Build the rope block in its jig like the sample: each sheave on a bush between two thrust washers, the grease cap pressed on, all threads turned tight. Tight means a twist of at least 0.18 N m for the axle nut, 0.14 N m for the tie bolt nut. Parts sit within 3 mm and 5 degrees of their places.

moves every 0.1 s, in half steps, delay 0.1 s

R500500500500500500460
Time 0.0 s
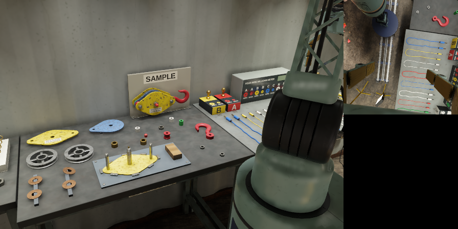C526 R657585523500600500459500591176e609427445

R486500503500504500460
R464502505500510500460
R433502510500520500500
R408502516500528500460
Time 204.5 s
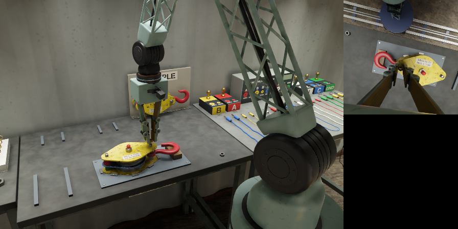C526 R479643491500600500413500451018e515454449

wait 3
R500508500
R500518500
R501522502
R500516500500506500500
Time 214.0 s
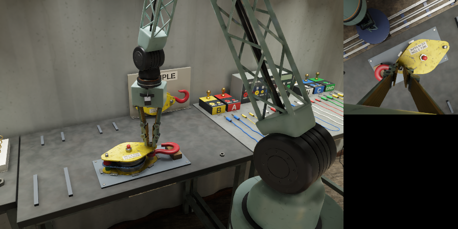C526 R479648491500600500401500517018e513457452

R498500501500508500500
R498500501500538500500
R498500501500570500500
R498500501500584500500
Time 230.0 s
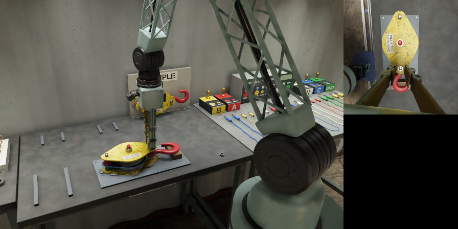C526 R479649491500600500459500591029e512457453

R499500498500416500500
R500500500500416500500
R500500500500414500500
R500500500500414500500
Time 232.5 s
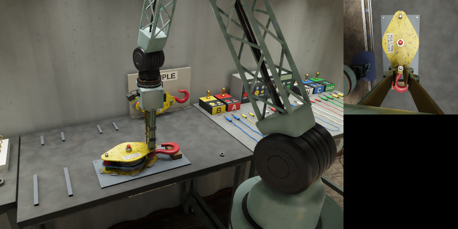C526 R479649491500600500497500600018e512457453

R498500501500586500500
R498500501500586500500
R498500501500586500500
R498500501500584500500
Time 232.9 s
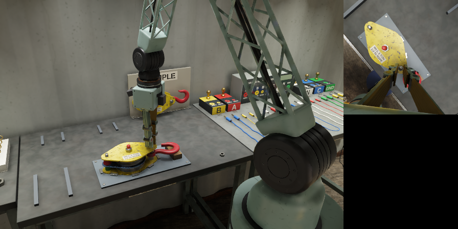C526 R479649491500600500549500587018e512457453

R498500501500586500500
R498500501500586500500
R498500501500586500500
R498500501500586500500
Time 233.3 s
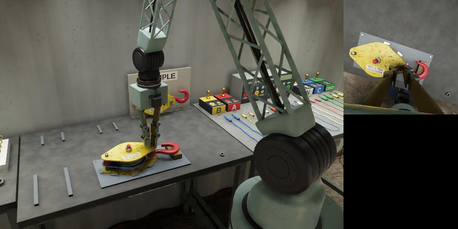C526 R479649491500600500591500542018e512457453

R499500503500586500500
R499500503500586500500
R499500503500586500500
R498500501500584500500
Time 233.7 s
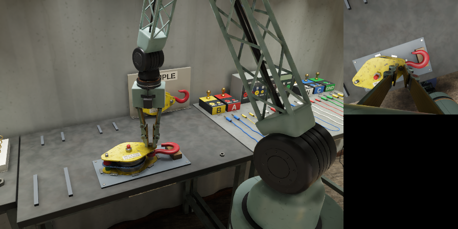C526 R479649491500600500598500481018e512457453

R498500501500584500500
R500500500500586500500
R501500502500586500500
R501500502500586500500
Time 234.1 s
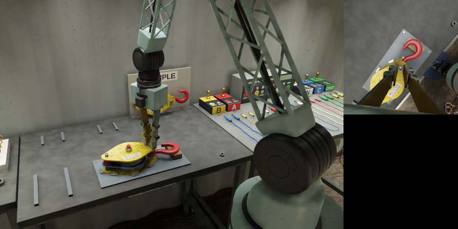C526 R479649491500600500569500428018e512457453

R500500500500586500500
R500500500500586500500
R500500500500586500500
R500500500500586500500
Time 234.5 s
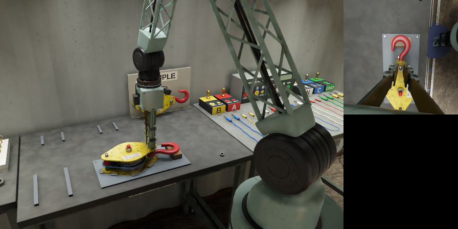C526 R479649491500600500514500401018e512457453

R500500500500584500500
R500502500500584500500
R500502500500586500500
R500500500500578500500
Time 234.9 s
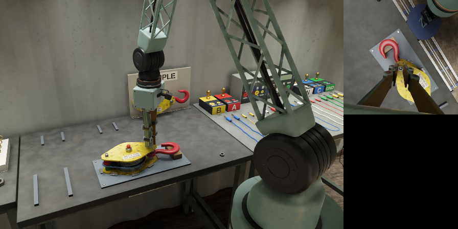C526 R479649491500600500447500415018e512457453

R500500500500548500500
hold
hold
R500500500500500500511
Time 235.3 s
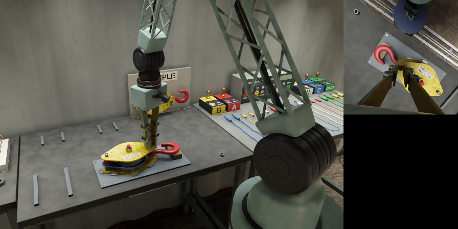C526 R479649491500600500436500423018e512457453

hold
hold
hold
hold
R500500500500478500500
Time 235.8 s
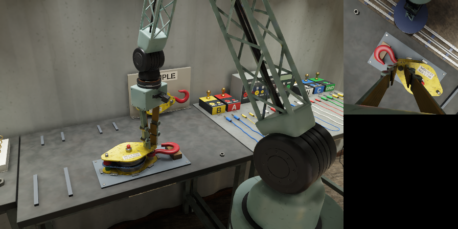C526 R479649491500600500436500423029e512457453

R500500500500446500500
R500500500500422500500
R500500500500416500500
R500500500500416500500
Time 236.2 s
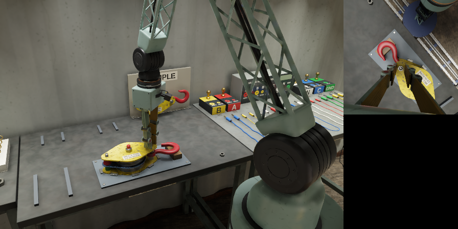C526 R479649491500600500479500402029e512457453

R500500500500416500500
R500500500500416500500
R500500500500416500500
R500500500500416500500
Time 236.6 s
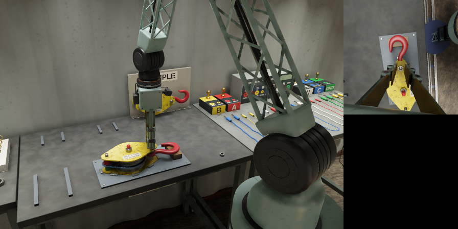C526 R479649491500600500538500408029e512457453

R500500500500414500500
R500500500500416500500
R500500500500416500500
R500502500500416500500
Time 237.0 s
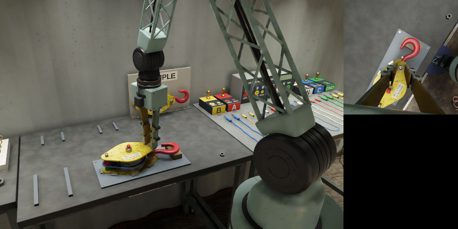C526 R479649491500600500580500440029e512457453

R500502500500416500500
R500500500500416500500
R500498500500416500500
R500500500500416500500
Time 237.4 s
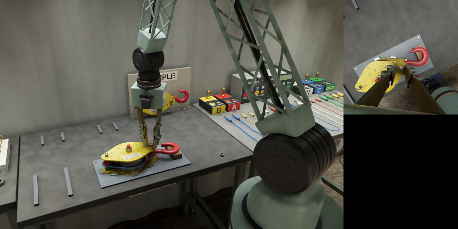C526 R479649491500600500600500498029e512457453

R500500500500416500500
R500500500500416500500
R500500500500416500500
R500500500500416500500
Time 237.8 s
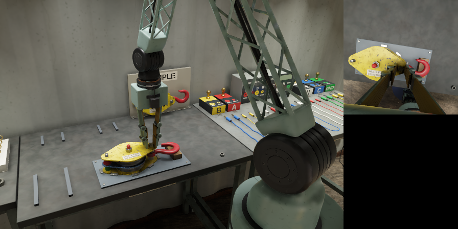C526 R479649491500600500583500556029e512458453

R500500500500416500500
R500500500500416500500
R500500500500416500500
R500500500500416500500
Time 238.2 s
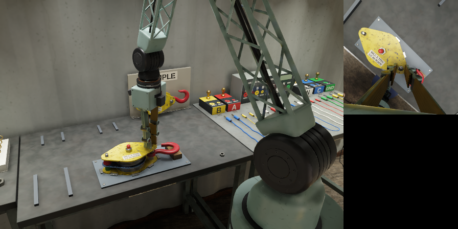C526 R479649491500600500536500593029e512458453

R500500500500416500500
R500500500500416500500
R500500500500428500500
R500500500500460500500
